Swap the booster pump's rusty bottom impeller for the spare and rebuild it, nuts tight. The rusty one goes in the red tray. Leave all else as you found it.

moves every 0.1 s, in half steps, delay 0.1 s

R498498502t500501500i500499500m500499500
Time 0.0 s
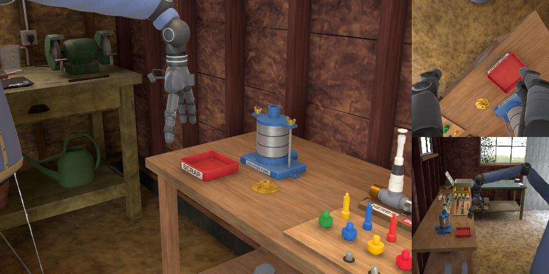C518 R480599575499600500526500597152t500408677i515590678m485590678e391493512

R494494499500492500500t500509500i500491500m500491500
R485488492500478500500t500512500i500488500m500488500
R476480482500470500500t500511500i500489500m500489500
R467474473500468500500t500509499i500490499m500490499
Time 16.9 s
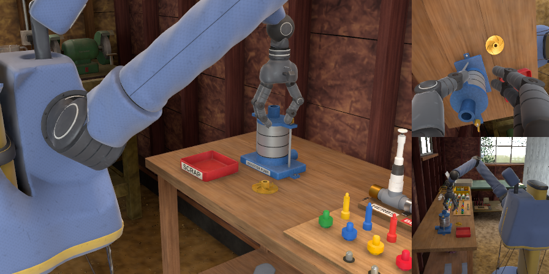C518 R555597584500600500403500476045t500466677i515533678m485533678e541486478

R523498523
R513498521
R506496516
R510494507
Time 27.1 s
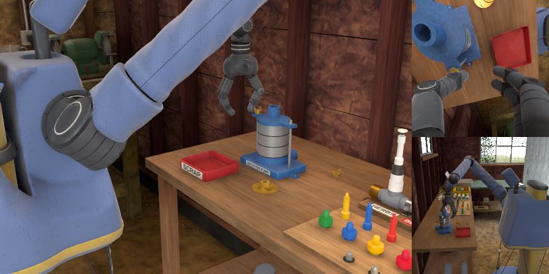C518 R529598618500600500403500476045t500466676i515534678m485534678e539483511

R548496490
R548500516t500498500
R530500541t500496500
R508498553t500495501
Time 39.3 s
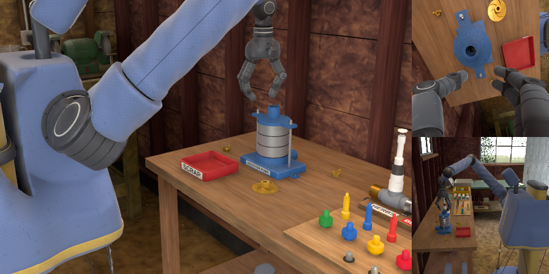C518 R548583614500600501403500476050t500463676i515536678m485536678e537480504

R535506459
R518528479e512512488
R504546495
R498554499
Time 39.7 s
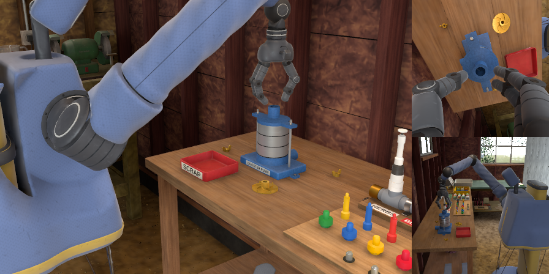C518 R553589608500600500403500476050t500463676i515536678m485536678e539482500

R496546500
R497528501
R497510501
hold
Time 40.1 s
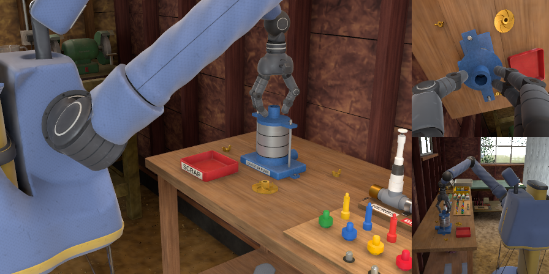C518 R553596608500600500403500476050t500463676i515536678m485536678e543486500

hold
hold
R498498499t500508500i500491499m500492500
Rt500511500i500487499m500488500
Rt500511500i500487499m500488500
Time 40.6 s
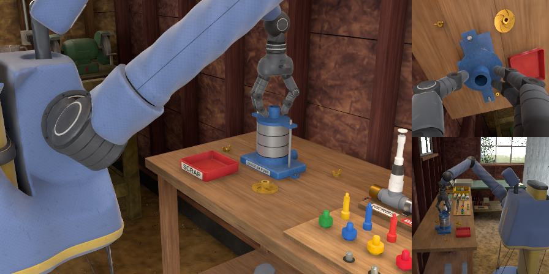C518 R554596608500600500403500476038t500469676i515530678m485530678e543486500

Rt500504500i500498500m500498500
Rt500507498i500495499m500495499
Rt500518493i500487496m500487495
Rt500529487i500478492m500478492
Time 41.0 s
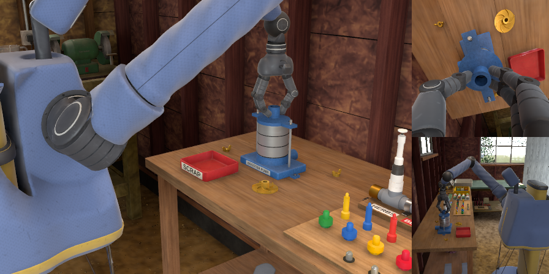C518 R554596608500600500403500476026t500475676i515523677m485523677e543486500

Rt500529487i500479492m500479492
Rt500529487i500478492m500479492
hold
Rm500479492
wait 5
R496484500
R496470498
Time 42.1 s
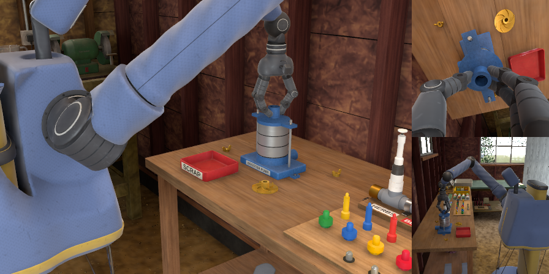C518 R554596608500600500403500476023t500476675i515523677m485522677e542486500

R496448500e481478494
R497432503t500527488m500479492e474470500
R496428515e475470513
R496430535t500525489i500479491m500480492e477476534
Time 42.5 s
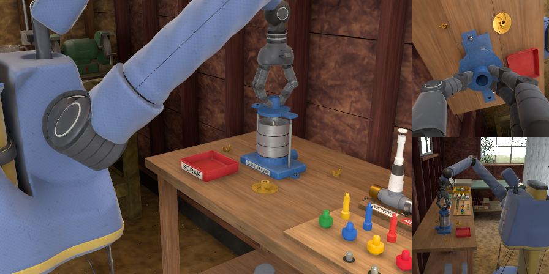C518 R553587608500600500403500476023t500477675i515523678m485523677e539482499

R496448566i500479492e480484566
R496474590t500524490m500480493e484494589
R496498601e490508598
R496514596i500480492m500481493e496518594
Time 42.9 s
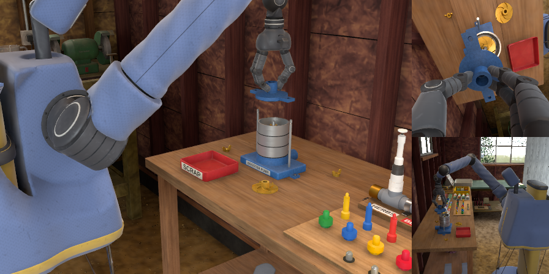C518 R553580627500600500403499476023t500477676i515523678m485522678e534479518

R494530589e503526590
R494542585e507532586
R495554578e510540578
R496564570t500523490m500482493e512546573
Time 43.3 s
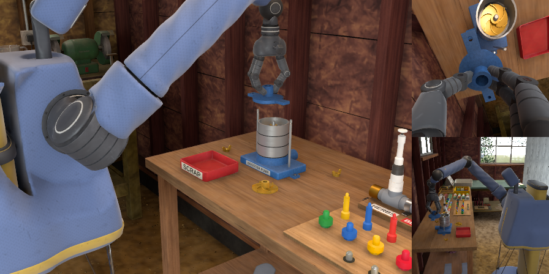C518 R553589643500600499403499476023t500477676i515523678m485522678e534483532

R496572559e516552564
R497578549e520554554
R497584538e523556547
R498586530e526556540
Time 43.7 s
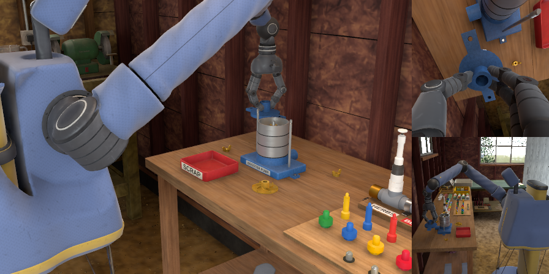C518 R553607656500600499403499476023t500477676i515523678m485522678e537493547

R498588521e528558532
R496586514e526556526
R496570505e523548518
R497548501e517536512
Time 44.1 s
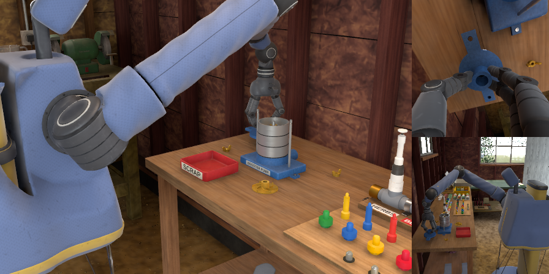C518 R553627660500600499403500476023t500477676i515523678m485522678e542505554

R498528499e512524507
R498514499e508516506
R497502501e504510506
Re500508504
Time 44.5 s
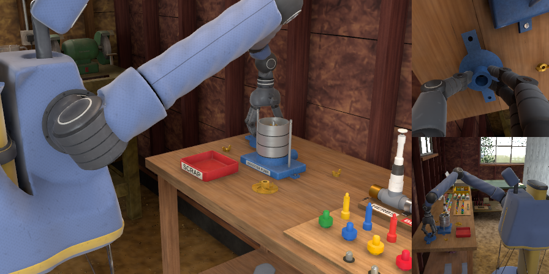C518 R553634660500600500403500476023t500476676i515522677m485522677e544510555

hold
hold
R496500498t500518493i500485495m500487496
Rt500506498i500495499m500495499
R496498498t500499500i500501500m500501500
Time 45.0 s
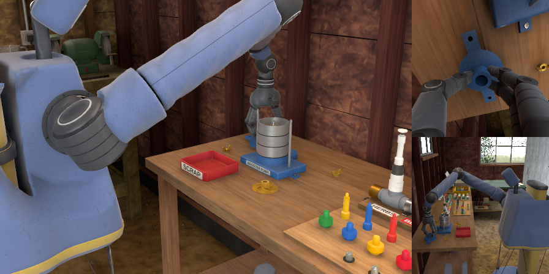C518 R553634660500600500403500476023t500476676i515522677m485522677e544510555

Rt500498500i500502500m500502500
R497496501t500498500i500504500m500504500
R497494501t500497500i500504500m500504500
R498482499t500487500i500514500m500514500
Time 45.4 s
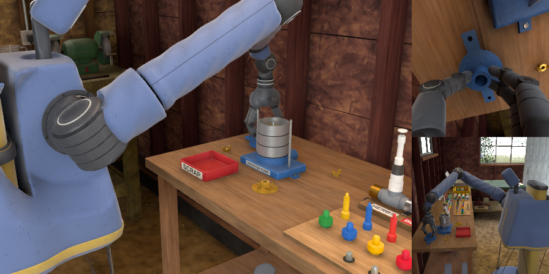C518 R552634660500600500403500476030t500473676i515526678m485525678e544510555

R498470499t500480500i500521500m500521500
R497454501t500474500i500526500m500526500
R498438499t500473500i500527500m500527500e482468497
R499418493t500477500i500524500m500524500e477456488
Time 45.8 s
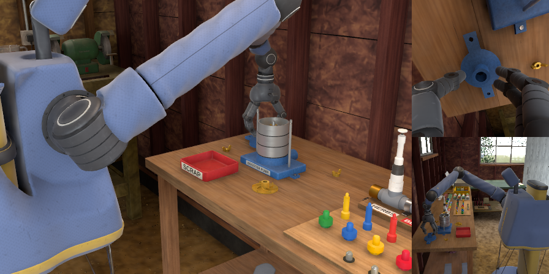C518 R553627660500600500403500476075t500450677i515548678m485548678e542505553

R498404484t500485500e476452479
R497402471e482452466
R497408455e485452454
R499418441
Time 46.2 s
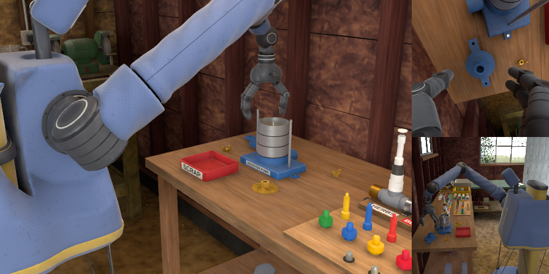C518 R553607655500600500403500476113t500432677i515567678m485567678e538493545

R498426429
R498436419
R498446414
R498458408e501474416
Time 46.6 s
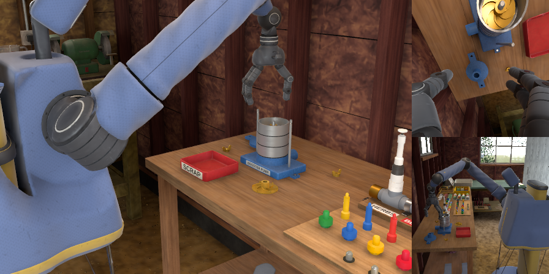C518 R553592639500600501403501476113t500431677i515568678m485567678e537485526

R498472403e503480412
R499490402e510492411
R499508406
R499532426
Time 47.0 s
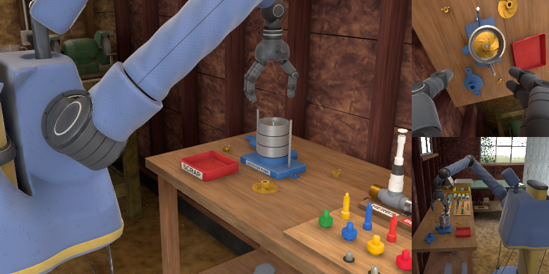C518 R553588620500600501403501476114t500431677i515568678m485567678e538482510

R499556452
R499578478e533538490
R496590494e534542508
R496586500e534544512
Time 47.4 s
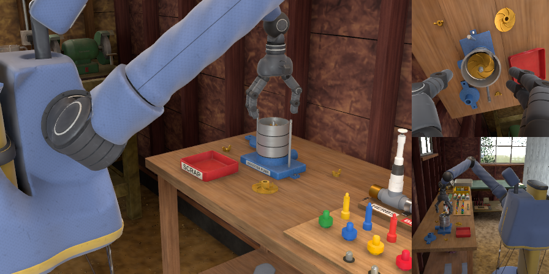C518 R553602608500600500403500476114t500431677i515568678m485567678e546490502

R497570501e528540510
R496546498
R496528498
R497510501
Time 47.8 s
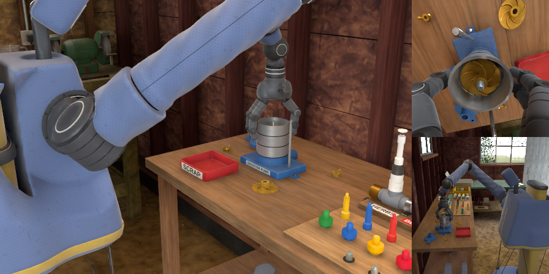C518 R553616608500600500403500476114t500431677i515568678m485567678e549495503

hold
hold
hold
Rt500510500i500491500m500491500
Rt500514500i500488500m500487500
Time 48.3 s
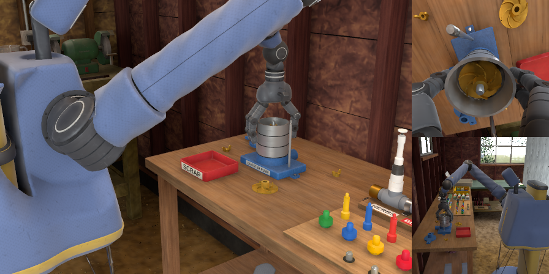C518 R553617608500600500403500476113t500431677i515568678m485567678e550496503

Ri500488500m500487500
Rt500506500i500488500m500489500
Rt500492500i500499500m500499500
Rt500505500i500491500m500491500
Rt500521499i500483499m500483499
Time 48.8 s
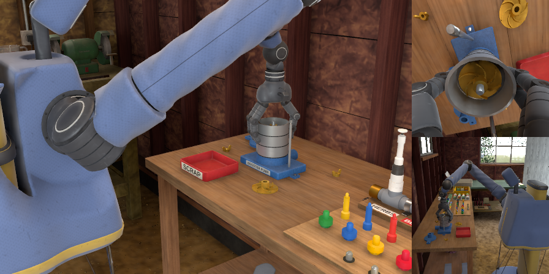C518 R553617608500600500403500476095t500438677i515556678m485555678e550496503

Rt500533496i500474497m500474497
hold
Rt500535495i500470496m500470496
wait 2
R498484499
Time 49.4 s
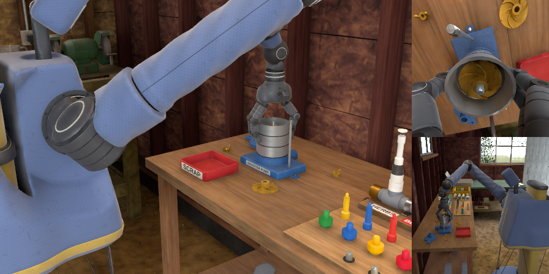C518 R553617608500600500403500476089t500441677i515553678m485552678e550496503

R498470499
R497444501
R497420501e476464490
R495394502e465454489
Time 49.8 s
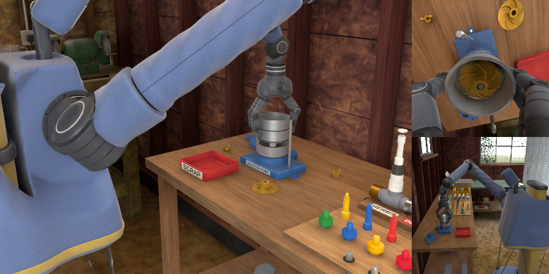C518 R553611608500600500403500476089t500441677i515553678m485552678e549494502

R496386498e464454489
R506394487e467460479
R519406471e471466470
R536426448e477476453
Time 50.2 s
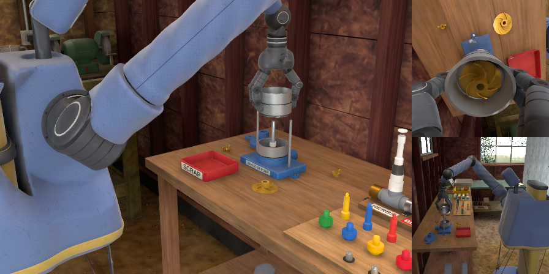C518 R554589606500600500403500476089t500441677i515553678m485552678e541484498

R546446428e484486441
R552470420e495500437
R554494419e503512438
R551520422e512524442
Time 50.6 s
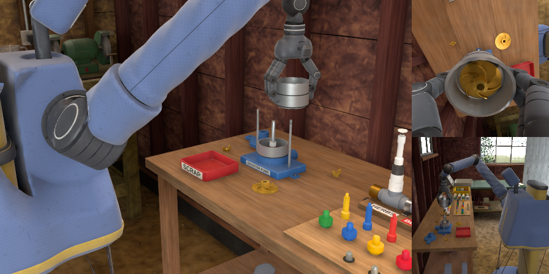C518 R567582588499600501403500476089t500441677i515553678m485552678e538482481

R546538428e519532445
R540556437e524538454
R534568445e527542462
R528578455e529546469
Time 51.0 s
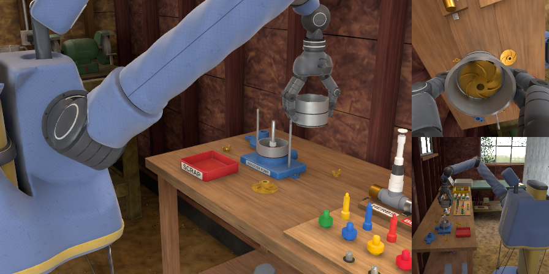C518 R576593575499600500403499476089t500441677i515553678m485552678e541488472

R521584466e530548476
R514588473e533550484
R511588481e533550490
R506592487e532550496
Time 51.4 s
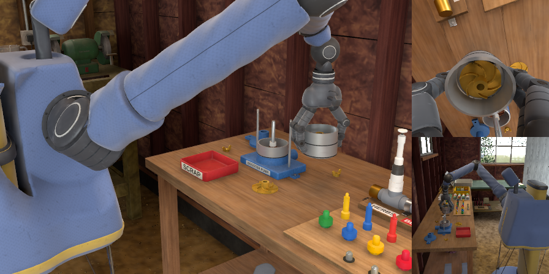C518 R581616567499600500403499476088t500441677i515553678m485552678e549500466

R503588493e532552501
R500572496e537566494
R498552499e534562493
R496532498e520538498
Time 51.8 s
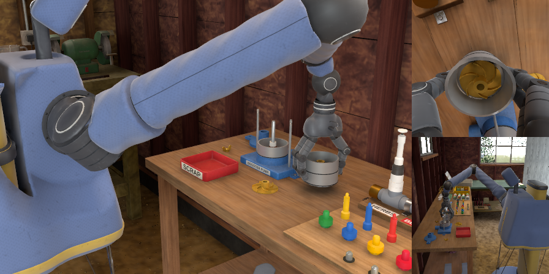C518 R582633566499600500403499476088t500441677i515553678m485552678e555510466

R496512500e509518499
R497498503e504508502
Re502506501
hold
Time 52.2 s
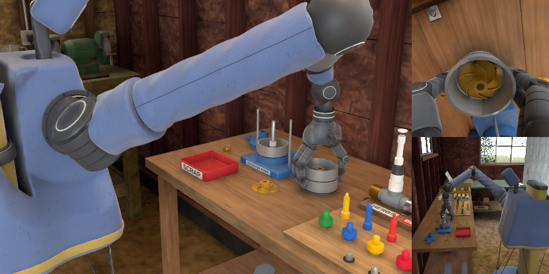C518 R582637566500600500403500476088t500441677i515553678m485552678e557515466

hold
R498500499t500526497i500478497m500478497
R497498501t500509500i500492500m500492500
Rt500499500i500501500m500501500
R497496501t500498500i500502500m500502500
R498494499t500497500i500503500m500503500
R498492499t500497500i500504500m500504500
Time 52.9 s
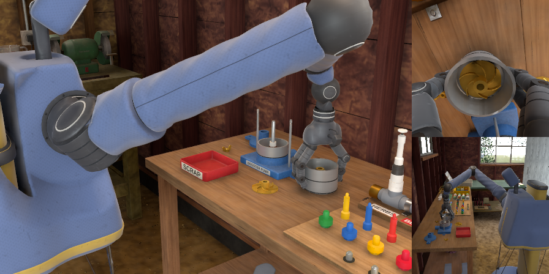C518 R582637566500600500403500476094t500438677i515556678m485554678e557515466

R496476500t500489500i500513500m500515500
R496456500t500492500m500513500e489480495
R497436501t500496500i500508500e483470493
R497426501e483470495
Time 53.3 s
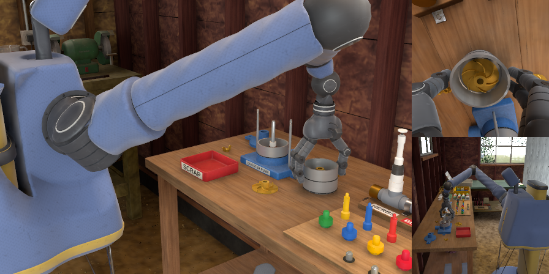C518 R582629566500600500403500476115t500430677i515567678m485567679e555510464

R498432499
R498450499
R497474501
R497490501
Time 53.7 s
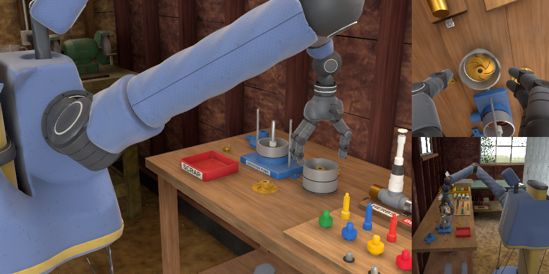C518 R582619566500600500403500476114t500431677i515567678m485568678e552506463

hold
hold
R497474503t500505500i500497500m500497500
R492450508t500513500i500489500m500489500
R482426521e481464514
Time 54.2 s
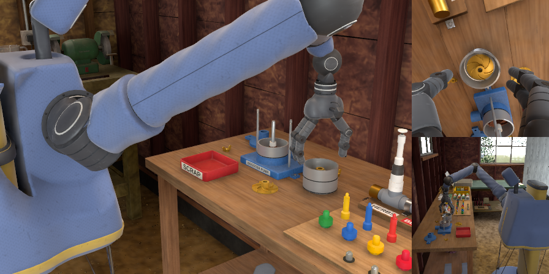C518 R582615566500600500403500476110t500433677i515566678m485567678e551504464

R473414538i500489500m500489500e477454529
R462414553t500504500i500489500m500489500e479454543
R455426563t500503500i500489500m500489500e484460552
R451438573t500504500i500488500m500488500e483460560
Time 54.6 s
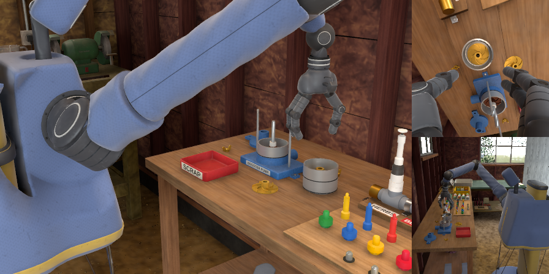C518 R577600573500600500403500476088t500444677i515554678m485555678e547496469

R447450577t500507500i500488500m500488500e468446569
R442460584t500511500i500488500m500488500e468450573
R439472585t500511500i500488500m500488500e484470572
R443496582t500512500i500487500m500487500e500492570
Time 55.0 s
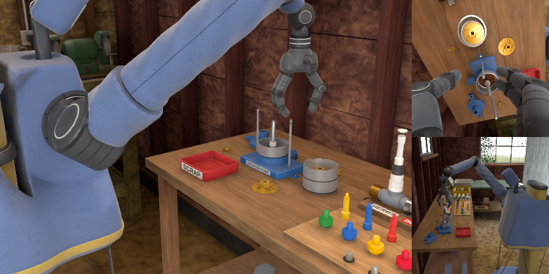C518 R566589590500600500403500476067t500451677i515540678m485541678e540484484

R449518578t500512500i500487500m500487500e509506565
R460544557t500512500i500488500m500487500
R475566533t500513500i500494500m500494500e539546530
R488584512t500513500i500495500m500495500e550562515
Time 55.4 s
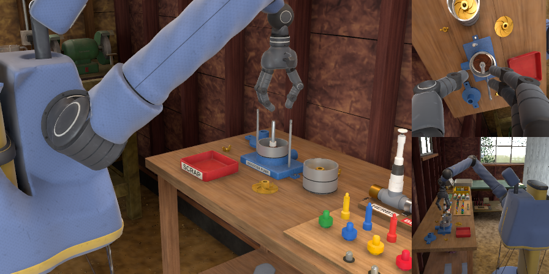C518 R555593606500600499403500476037t500465677i515525679m485526679e541484499

R497596503t500504499i500495499m500495499e546562509
R497592501t500511496i500489497m500488497e538552508
R496576500t500504499i500497499m500497499
R496552500t500510498i500495498m500495498
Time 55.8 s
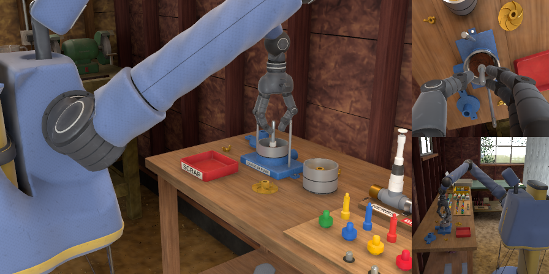C518 R554613608500600499403500476019t500476676i515518678m485518678e550495503

R498532499t500497502i500504501m500504501
R498512499t500497501i500505501m500504501
Rt500496502
Ri500503501m500503501
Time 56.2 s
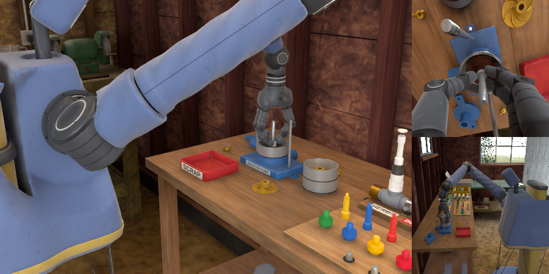C518 R554621608500600500403500476017t500479676i515519677m485518677e553500504

hold
Rt500504500i500497500m500497500
Rt500505500i500495500m500495500
Rt500505500
Rt500505500i500495500m500495500
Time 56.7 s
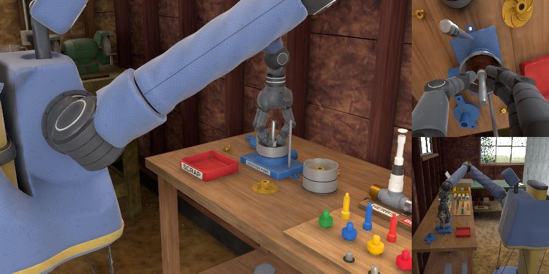C518 R554621608500600500403500476014t500481677i515518678m485518678e553500504

Rt500500499i500495500m500499500
Rt500503498i500498499m500498499
Rt500507497i500496498m500495498
Rt500510497i500496498m500494498
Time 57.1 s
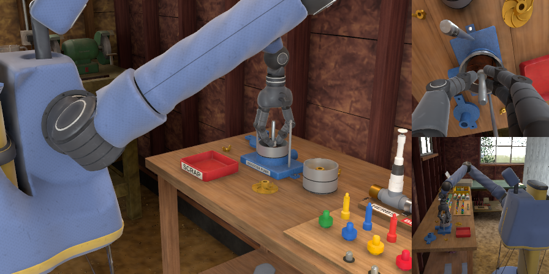C518 R554621608500600500403500476010t500483676i515515678m485515678e553500504

Rt500507498m500496498
Ri500495498m500495498
hold
hold
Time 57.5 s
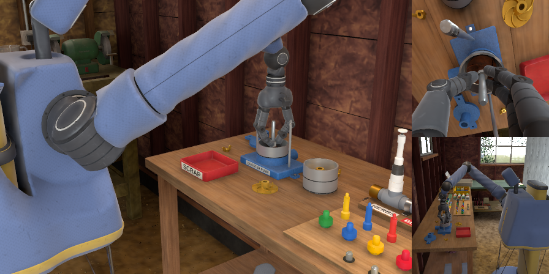C518 R554621608500600500403500476008t500484676i515515678m485515678e553500504

R497488501t500507497
R497478501
R497464501
R497452501i500494498m500494498e485478494
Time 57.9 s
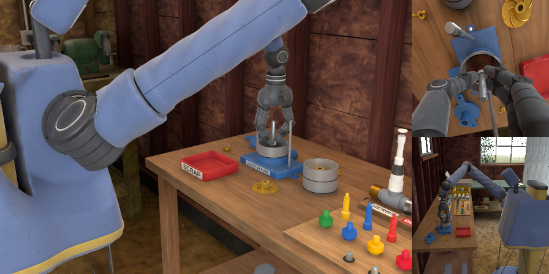C518 R554619608500600500403500476008t500484676i515515678m485515678e552499503

R497434501e478468491
R496424500e476466490
R496424498t500508497i500493497
R496432498m500493498
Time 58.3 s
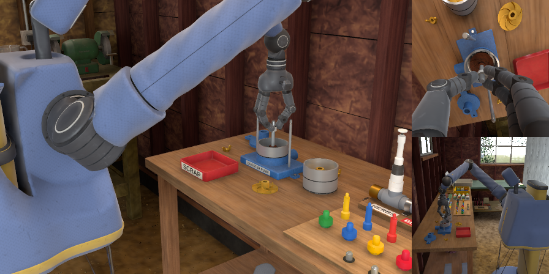C518 R554606608500600500403500476008t500484676i515515678m485515678e548492501

R489446491m500494498
R478466480
R464492463e496496463
R450518448e505506454
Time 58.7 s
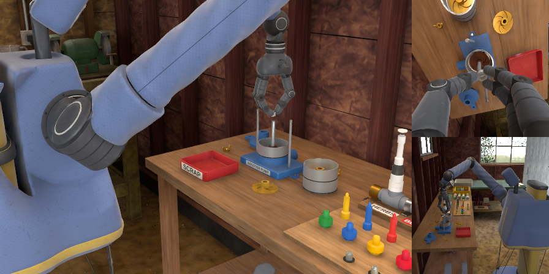C518 R552595606500600500403500476008t500484676i515515677m485515678e544488497

R446540442e514520452
R449554446e521530457
R454568454e525536467
R460574461e527538477
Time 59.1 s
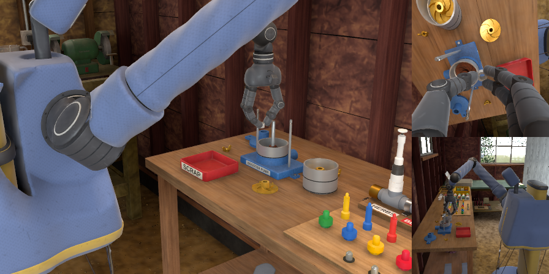C518 R540605593501600500403501476008t500484676i515515677m485515678e547492486

R467582466e530544487
R472584473e530546496
R480586481e533548505
R486584487e532548512
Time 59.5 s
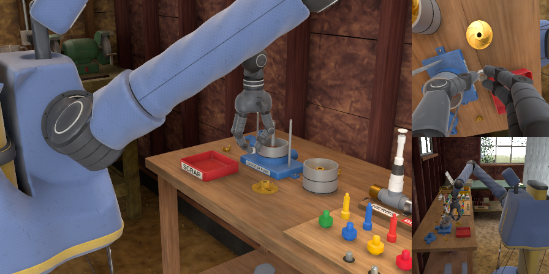C518 R534624586500600500403500476008t500484676i515515677m485515678e553501486

R490570493e528542512
R494550498e520534509
R497532501e515524506
R497518501
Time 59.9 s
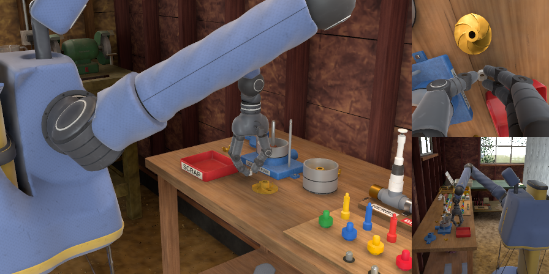C518 R533637584500600500403500476008t500484676i515515677m485515678e557507488

R498506499
R498500499
hold
R497498501
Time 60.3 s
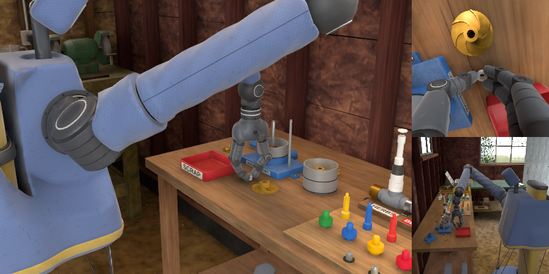C518 R533640584500600500403500476008t500484676i515515677m485515678e558508489

Rt500507497i500495498m500495498
R497496501t500502499i500498499m500498499
Rt500499500i500501500m500501500
R497496501t500498500i500502500m500502500
